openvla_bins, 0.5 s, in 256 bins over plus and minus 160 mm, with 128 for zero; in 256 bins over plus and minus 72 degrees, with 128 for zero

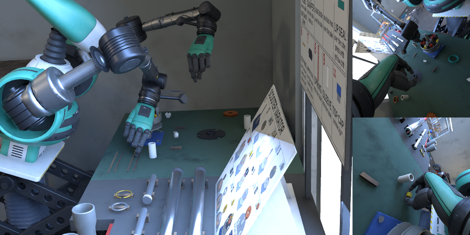R -114 98 1644, -27 90 34, -9 32 -94, 13, tips 14 27 124, 15 66 126, 7 44 75, -10 40 66, -22 39 60. L 70 -134 1799, 7 94 32, 41 -32 85, 7, tips 15 -31 124, 16 -63 125, 6 -43 74, -10 -41 66, -21 -39 60. Base. Camera 626, -7 -94 -32

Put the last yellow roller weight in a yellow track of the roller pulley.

128 128 128 128 128 128 0 128 134 128 129 119 128 128 128 128 128 128 128 128 128 128 128 128 128 128 128 128 19 128 128 128 128 128 128 128 128 128 128 128 128 128 128 128 128 128 128
